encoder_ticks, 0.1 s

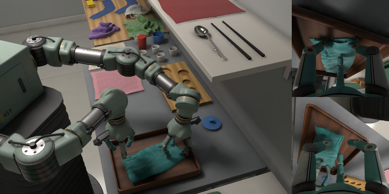R joints 90 1 -93 86 -124 106 101, 468 80 99, 0 0 -100, -64 77 0, 44, tips 0 -30 147, 26 15 146, -26 15 147. L joints 86 20 -103 42 -100 99 -13, 624 202 30, -15 -17 -97, 99 -6 -15, 47, tips 0 30 146, 28 -16 147, -27 -16 147. Torso joints 329. Base. Camera 864 -454 899, -35 67 -65, 91 42 -6
3069,2062,995,3023,639,3254,3195,44,0,-30,147,26,15,146,-26,15,147,3024,2277,877,2529,914,3170,1897,47,0,30,146,28,-16,147,-27,-16,147,329,0,0,2048

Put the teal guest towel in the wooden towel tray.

3069,2061,995,3022,640,3254,3195,44,0,-30,147,26,15,146,-26,15,147,3022,2276,876,2526,915,3170,1895,50,0,33,147,29,-17,147,-28,-16,147,329,0,0,2048
